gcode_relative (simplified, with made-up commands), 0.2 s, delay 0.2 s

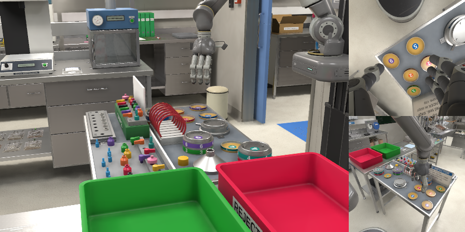R 525 -184 177, 0 1 -100, 49 87 1, 103, tips 0 -67 176, 30 60 178, 0 60 178, -30 60 178. Base. Camera 962 1497 539, -17 -94 -30, -98 18 -1

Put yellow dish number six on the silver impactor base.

G91 G1 X0.8 Y-27.9 Z-35.7 A0.1 B-0.2 C-7.7 S93.6
M100 (thumb) 0.0 4.0 -0.7
M100 (index) 0.0 1.0 0.0
M100 (middle) 0.0 1.0 0.0
M100 (ring) 0.0 1.0 0.0
